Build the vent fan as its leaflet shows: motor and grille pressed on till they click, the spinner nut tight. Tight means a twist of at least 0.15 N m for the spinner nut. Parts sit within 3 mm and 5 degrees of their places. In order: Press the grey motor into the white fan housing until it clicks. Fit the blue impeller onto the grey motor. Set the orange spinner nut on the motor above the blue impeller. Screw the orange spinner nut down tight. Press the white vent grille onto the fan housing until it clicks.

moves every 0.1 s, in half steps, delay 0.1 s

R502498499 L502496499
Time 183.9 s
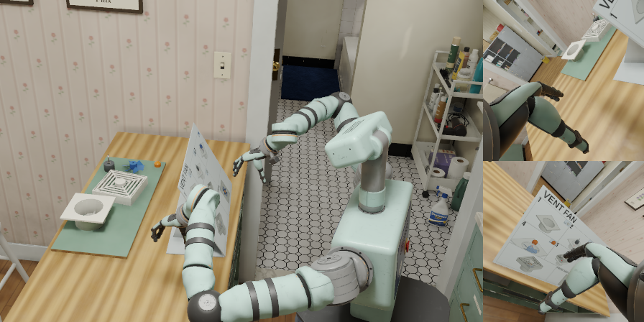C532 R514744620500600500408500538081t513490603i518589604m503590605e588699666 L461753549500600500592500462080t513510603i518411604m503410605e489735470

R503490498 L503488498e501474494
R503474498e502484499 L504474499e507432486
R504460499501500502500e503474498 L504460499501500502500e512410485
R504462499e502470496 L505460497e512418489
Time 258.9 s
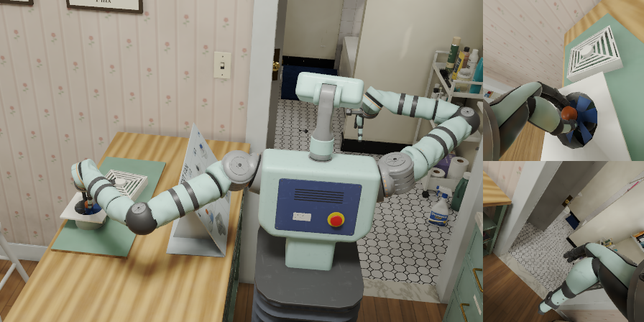C532 R613736689500600500507500600081t513490603i518589604m503590605e680693634 L381781628501600498551498414026t513480605i520441605m505442605e440739555

L502498499501390502500
L501496502499392503500
L501496502501392502500
L500496500500390500500
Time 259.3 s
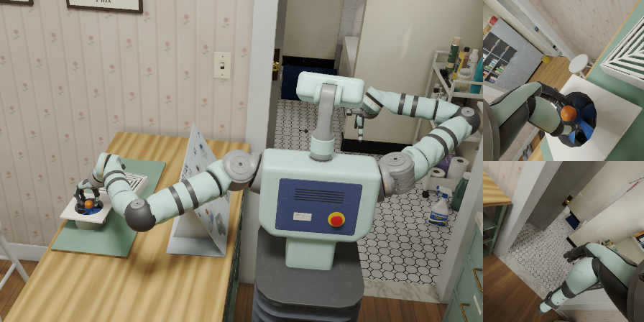C532 R613736689500600500507500600081t513490603i518589604m503590605e680693634 L381781629501600500598499479030t513482605i520439605m505439605e439736556

L502496499498390501500
L501494497497390502500
L499494498497392499500e468438596
L502492499497398499500
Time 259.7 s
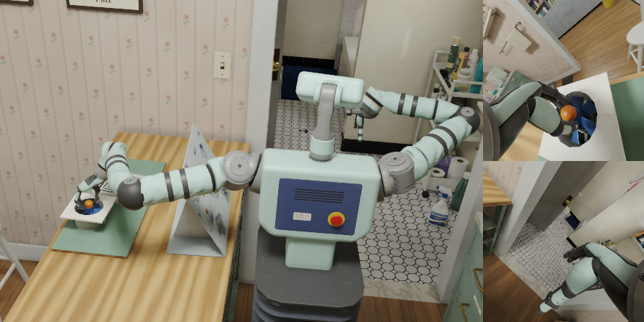C532 R613736690500600500507500600081t513490603i518589604m503590605e680693634 L381782629501600501575499566030t513482605i520439605m505439605e429726576

L501490497496436501500
L501490497498478501500
hold
hold
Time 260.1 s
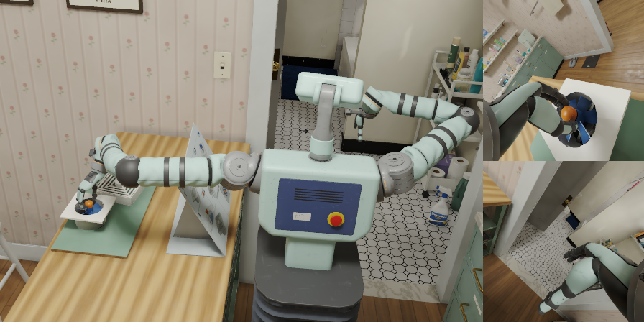C532 R613736690500600500507500600081t513490603i518589604m503590605e680693634 L381781629500600500553500585030t513482605i520439605m505439605e428720584

hold
L502496499
Lt500494500i500504500m500505500
L502496499500504500500
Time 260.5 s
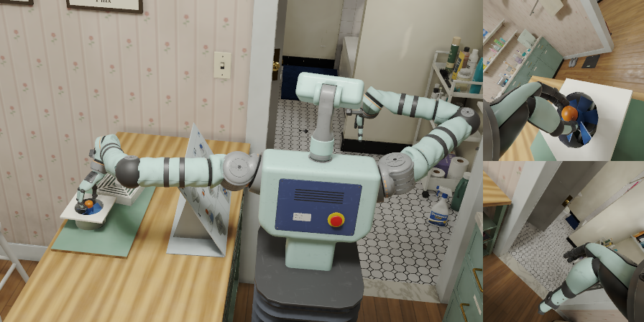C532 R613736690500600500507500600081t513490603i518589604m503590605e680693634 L381781629500600500553500585030t513482605i520440605m505439605e428720584

L502496496500506500500t500494500i500504500m500505500
L502496496500506500500t500496500i500505500m501500500
L502496499500506500500t500496499i500502500m500502499
L502496499500506500500t500490497i500503499m500504498
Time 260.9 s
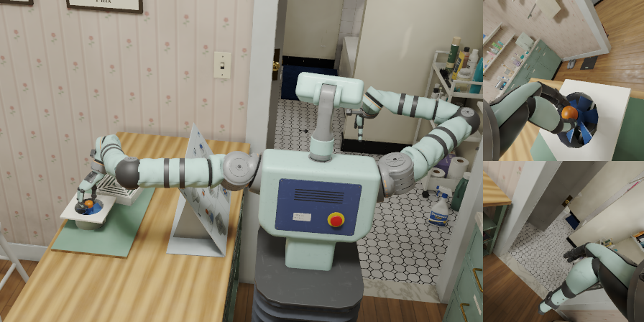C532 R613736689500600500507500600081t513490603i518589604m503590605e680693634 L381781629500600500556500583022t513478605i520443606m506443606e428720584

L503498498500514500500t501486495i499505498m499507497
L502500496500526500500t501487496m500506498
L502502496500550500500t500487496i499507498m500507498
L502504496500582500500
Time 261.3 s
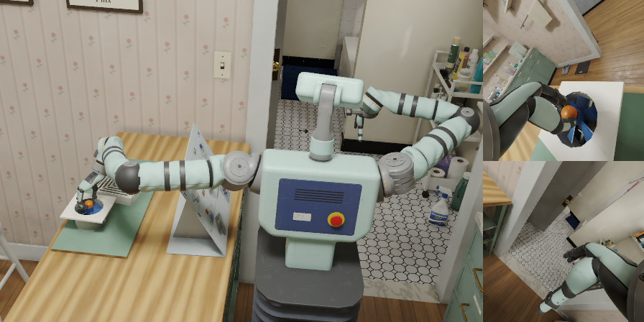C532 R613736690500600500507500600081t513490603i518589604m503590605e680693634 L381782629500600499569500572020t514476604i520443605m505444605e428722580

L501504497502602499500e532560411
L501502497502610499500
L501502497500610500500
L502502499501610502500e541546439
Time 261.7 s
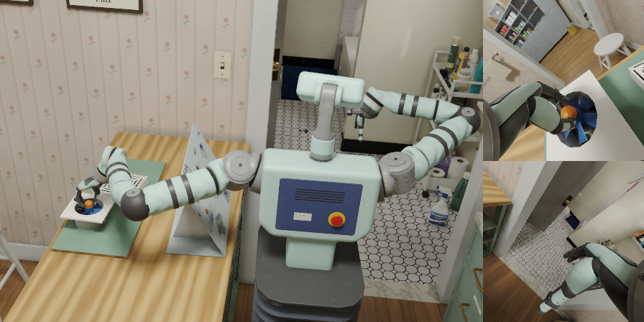C532 R613736689500600500507500600081t513490603i518589604m503590605e680693634 L381782629501600499600499503019t513476604i520444605m505444605e434733563

L502502499503610501500e536546457
L502504499502608499500
L502502499502608499500e508518497
L502502499502610499500
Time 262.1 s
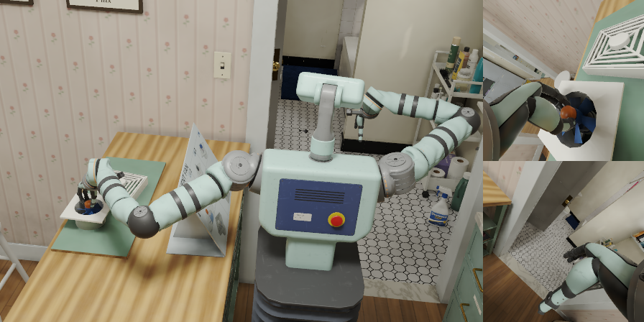C532 R613736689500600500507500600081t513490603i518589604m503590605e680693634 L381782628500600498570499428019t512475604i520444605m505443605e441740554

L500502500502606499500
L500502500502602499500e474512561
L503502501502576499500t503487497
L503502501502536499500
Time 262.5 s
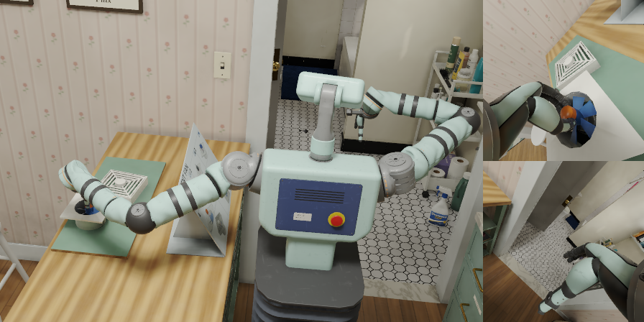C532 R613736689500600500507500600081t513490603i518589604m503590605e680693634 L381782628500600500500500400019t512476604i520444605m505444605e438744562

hold
hold
L503500501499498498500t501490497i499504499m500504499
L503500501499494498500t500497499i500501500m500502500
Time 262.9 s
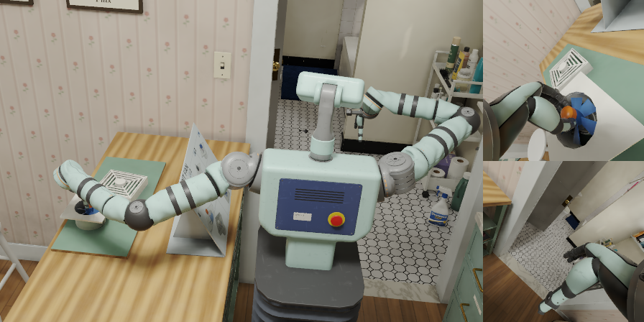C532 R613736689500600500507500600081t513490603i518589604m503590605e680693634 L381782628500600500491500400019t513477604i520445605m505444605e436743565

L503498501500480500500t500501500i500499500m500499500
L503496498500462500500t500501500i500498500
L503494498500432500500t501501500i500498500m500498500
L502492499500406500500t501502500i500497500m500497500e524484446
